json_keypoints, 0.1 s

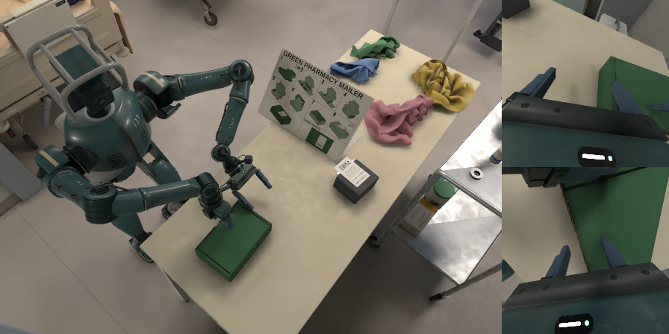R 509 28 72, 22 0 -97, 97 -1 22, 58. L 555 181 78, 86 -3 -51, 3 -99 10, 104. Base. Camera 903 -315 1248, -33 42 -85, 79 62 0
{"right": {"points": [482.5, 27.5, 189.2, 471.1, 28.2, 63.5, 547.5, 27.8, 81.0]}, "left": {"points": [451.3, 184.2, 138.9, 556.6, 119.3, 84.3, 552.7, 243.0, 71.6]}, "base": [0.0, 0.0, 0.000]}

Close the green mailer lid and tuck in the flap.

{"right": {"points": [484.0, 27.7, 184.8, 471.3, 28.1, 59.2, 547.7, 27.8, 75.8]}, "left": {"points": [452.1, 183.4, 131.6, 555.8, 120.3, 72.3, 551.7, 244.3, 63.5]}, "base": [0.0, 0.1, 0.000]}
